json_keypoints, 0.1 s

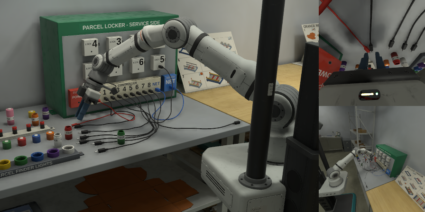R 591 536 50, -5 46 -89, -99 -10 0, 21. Base. Camera -940 721 618, 90 -30 -33, -31 -95 2
{"arm": {"points": [596.3, 481.2, 156.8, 611.0, 538.5, 50.4, 570.3, 534.2, 50.3]}, "base": [0.0, 0.0, 0.000]}

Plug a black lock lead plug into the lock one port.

{"arm": {"points": [597.9, 476.2, 153.9, 612.0, 533.8, 47.6, 571.4, 529.4, 47.7]}}
